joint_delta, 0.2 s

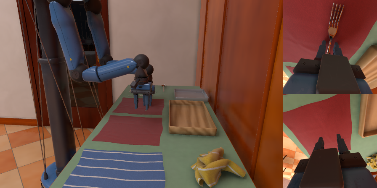R joints 1 4 103 0 -107 -86, 460 -222 108, 0 0 -100, 100 -8 0, 45. L joints -20 7 83 0 -90 111, 455 76 19, 0 0 -100, 100 1 0, 28. Torso joints 728. Base. Camera 597 -1183 468, -14 95 -29, 99 14 -1

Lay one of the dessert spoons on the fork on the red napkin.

L500500500500500500504 B500500500
